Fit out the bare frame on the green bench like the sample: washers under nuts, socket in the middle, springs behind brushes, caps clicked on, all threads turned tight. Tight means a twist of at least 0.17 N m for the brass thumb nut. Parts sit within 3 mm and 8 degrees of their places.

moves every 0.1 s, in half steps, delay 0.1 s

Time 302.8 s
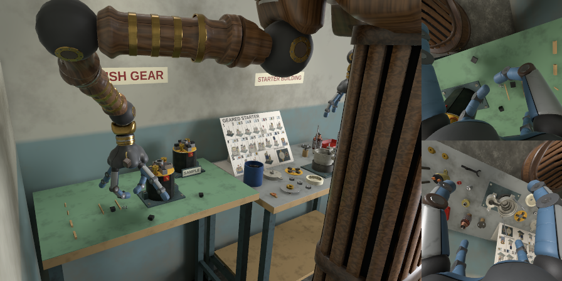C518 R677579618500600500402500483195t500390679i609500679m500609679r391500679e737545541 L439623472507599492457495410021t500520663i646500657m500480663r354500658e440496391

L470524533509470511500
L488528514505488503500
L496522502
L500514500
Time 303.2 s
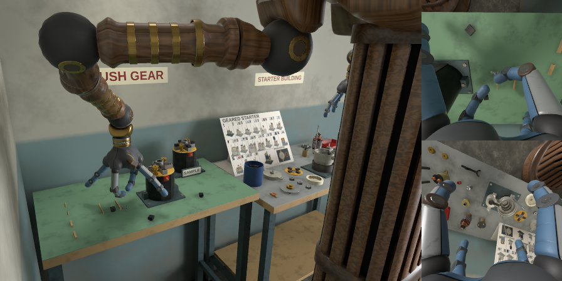C518 R677579618500600500402500483195t500390679i609500679m500609679r391500679e737545540 L431628481501600499481499402021t500520663i646500657m500480663r354500658e439502394

hold
L501502498
hold
hold
L501482498502494501500
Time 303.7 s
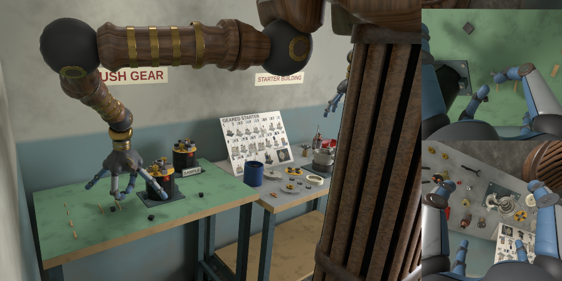C518 R677579618500600500402500483195t500390679i609500679m500609679r391500679e737545540 L431630481501600500481500402021t500520663i646500657m500480663r354500658e439504394

L499466497502486501500
L494470498500470500500
L491488503500458500500e498502506
L491510503500466500500e497510512
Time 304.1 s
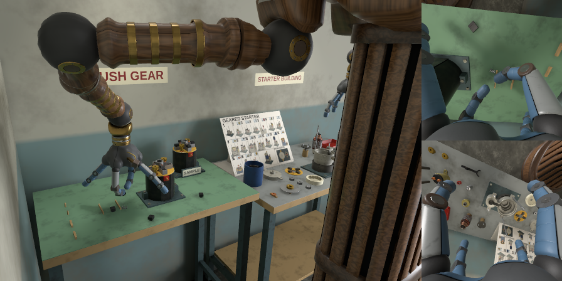C518 R677579618500600500402500483195t500390679i609500679m500609679r391500679e737545540 L431625481500600500493500400021t500520663i646500657m500480663r354500658e440501392

L496526499500482500500
L499524497
L501514498
hold
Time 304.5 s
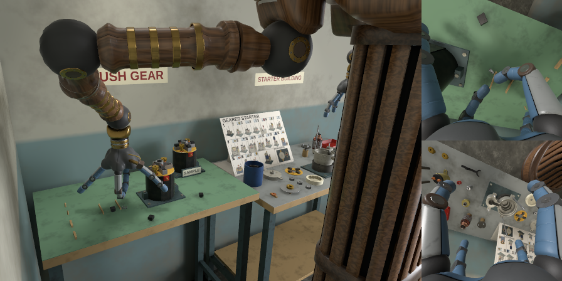C518 R677579618500600500402500483195t500390679i609500679m500609679r391500679e737545541 L429629482500600500510500400021t500520663i646500657m500480663r354500658e439504393

L501500498
hold
hold
L501514498
L501530498502502501500
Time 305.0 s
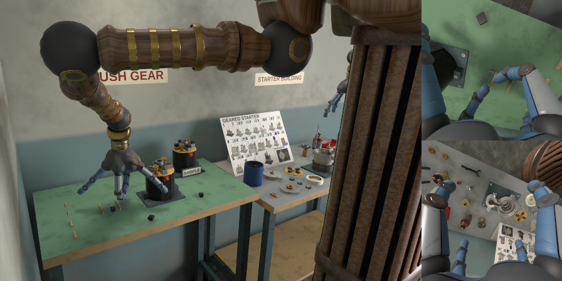C518 R677579618500600500402500483195t500390679i609500679m500609679r391500679e737545541 L429629482500600500509500400021t500520663i646500657m500480663r354500658e439505393

L501546498501504503500
L501552498499504502500
L500544500
L501528498t500497500m500503500e498516513
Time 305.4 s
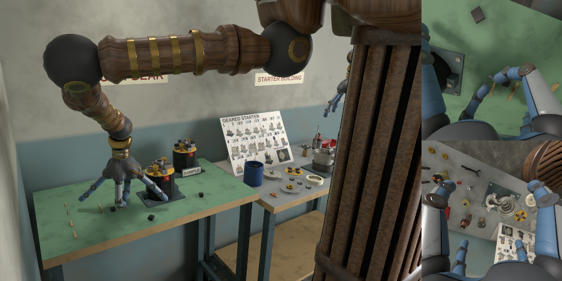C518 R677579618500600500402500483195t500390679i609500679m500609679r391500679e737545541 L429639482499600500507500400021t500520663i646500657m500480663r354500658e439512395

L501514498t500494500m500505500
Lm500505500
Lt500494500m500506500
Lt500494500m500506500
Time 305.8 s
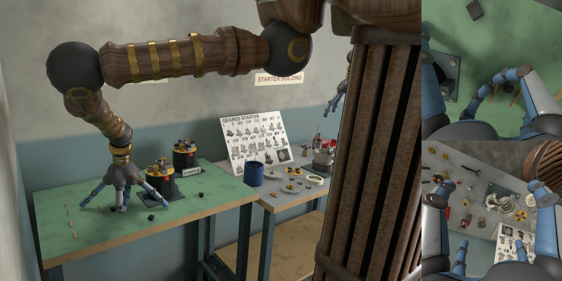C518 R677579618500600500402500483195t500390679i609500679m500609679r391500679e737545541 L429643482499600500507500400012t500515663i646500657m500483663r354500658e439514396

Lt500495500m500506500
Lt500499499m500502498
Lt500498496i497500503m500505495r502500502
Lt500497496i494500505m500506494r506500505
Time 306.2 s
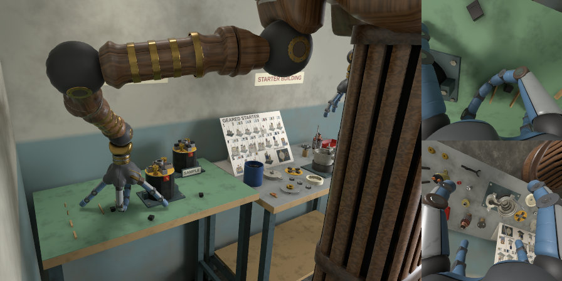C518 R677579618500600500402500483195t500390679i609500679m500609679r391500679e737545541 L429642482499600500507500400005t500511664i646500657m500487665r354500658e439514396

Lt500496498i492500506m500505497r509500508
Lt500496498i492500506r509500507
Li492500506r508500506
Li493500505r507500505
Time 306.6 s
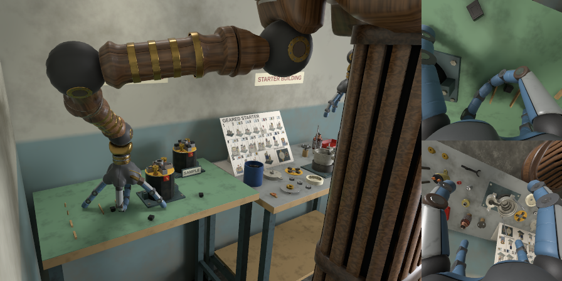C518 R677579618500600500402500483195t500390679i609500679m500609679r391500679e737545541 L429642482499600500507500400004t500511663i638500663m500487663r362500664e439514396

L501498498i492500505r507500505
L501486498i492500505r506500504
L499472497
L499452497i495500503
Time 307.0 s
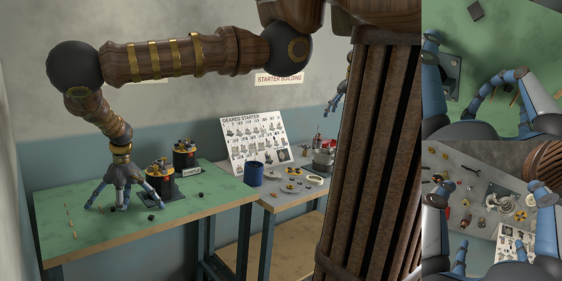C518 R677579618500600500402500483195t500390679i609500679m500609679r391500679e737545541 L430641482499600500507500400004t500511663i630500669m500487663r370500670e439513396

L501432498i495500503r502500501
Re498502503 L501406498i495500503r502500501e501434488
L501386498e504422483
L501376498i497500502r502500501e508418481
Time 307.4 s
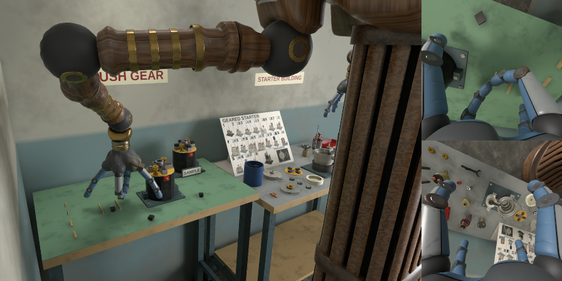C518 R677578618500600500402500483195t500390679i609500679m500609679r391500679e737545541 L429627482499600500507500400004t500511663i624500673m500487663r373500672e439503393

L504380501501498498500e510422490
L512402518502480494500r503500501e506444499
L521432534503458492500e499474512
L527464542503436488500r503500501e494498520
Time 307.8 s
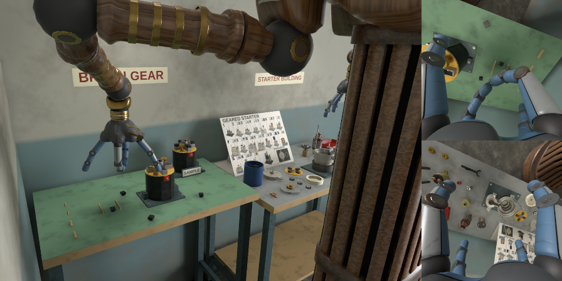C518 R677579618500600500402500483195t500390679i609500679m500609679r391500679e737545541 L431602484500600501513501401004t500511663i621500674m500487663r376500673e441487389

L527488542505422486500e492512519
L525500541504416483500e492516519
L528500541502416482500
L528502541499416480500
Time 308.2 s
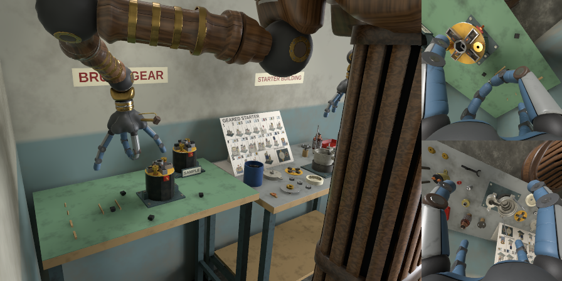C518 R677579618500600500402500483195t500390679i609500679m500609679r391500679e737546541 L437598493508600505563499423004t500511663i621500675m500487663r378500674e440487393

L528504541496416481500e490522525
L526506540495416479500e491516528
L526506540495416479500e492514529
L526508540491418477500e492516529
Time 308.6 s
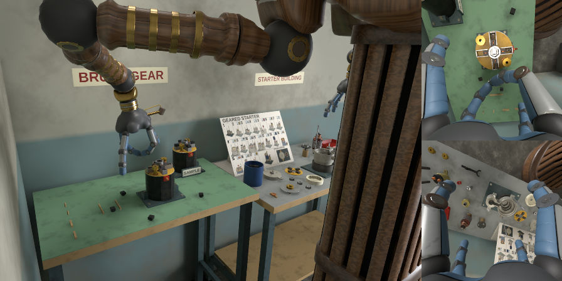C518 R677578618500600500402500483195t500390679i609500679m500609679r391500679e737545541 L443599503517598511596486476004t500511663i621500675m500487663r378500674e438491398

L526510540491420477500e493518524
L525514541491426477500e492516529
L526520540492438480500
L519528525495464487500
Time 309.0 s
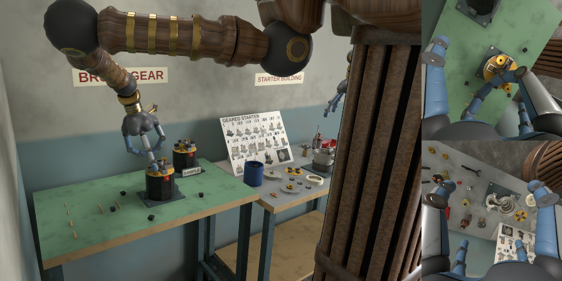C518 R677578618500600500402500483195t500390679i609500679m500609679r391500679e737545541 L449601513526595517588470536004t500511663i621500675m500487663r378500674e437494404

L511532512499488494500
L503524502500498500500
L501514498
hold
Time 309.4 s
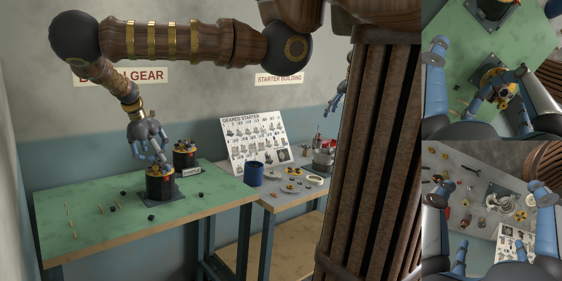C518 R677579618500600500402500483195t500390679i609500679m500609679r391500679e737545541 L452607517528594518579466551004t500511663i621500675m500487663r378500674e436499408

hold
hold
hold
L499500497
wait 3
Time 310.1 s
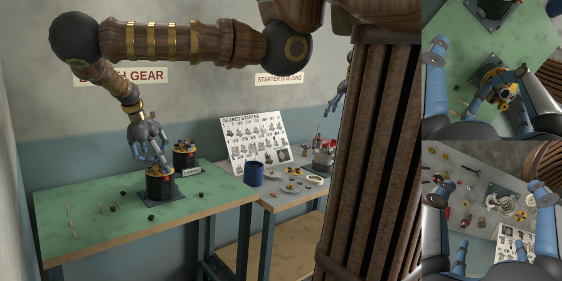C518 R677579618500600500402500483195t500390679i609500679m500609679r391500679e737545541 L452608517528594518579467551004t500511663i621500675m500487663r378500674e436499408

L502502497
L505506496501500498500
L503508495
L501508496
hold
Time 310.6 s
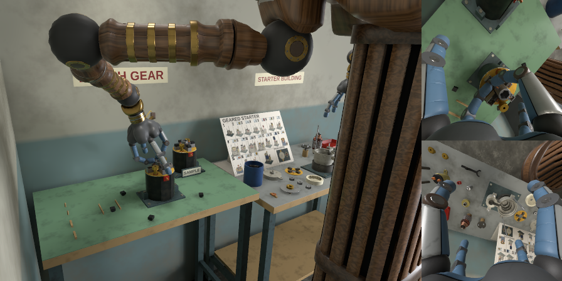C518 R677579618500600500402500483195t500390679i609500679m500609679r391500679e737545541 L452609516529594518579466550004t500511663i621500675m500487663r378500674e436501408

hold
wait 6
Lt500498499m500503498
Lt500499500m500501500
Lt500501500m500499500
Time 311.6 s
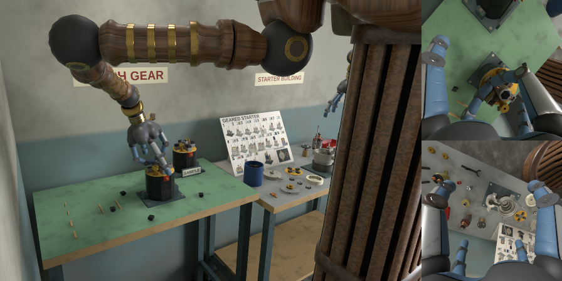C518 R677579618500600500402500483195t500390679i609500679m500609679r391500679e737545541 L452610516529594519579466550004t500511663i621500675m500487663r378500674e436501408

Lt500502500m500498500
Lt500503500m500497500
Lt500504500m500496500
Lt500504500m500498500
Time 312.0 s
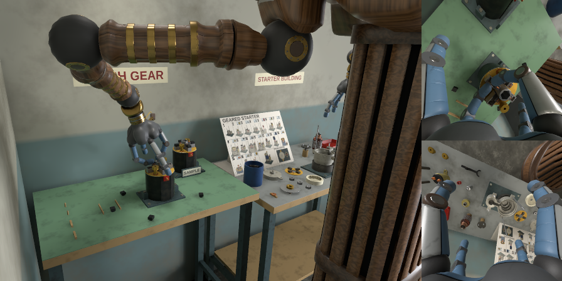C518 R677579618500600500402500483195t500390679i609500679m500609679r391500679e737545541 L452610516529594519579466550008t500512662i621500675m500485663r378500674e436501408

Lt500504501
hold
hold
L501478498t500508501i508500495m500495500r492500496
Re499500504 L499456497t500513501i515500491m500492500r485500491e501472498
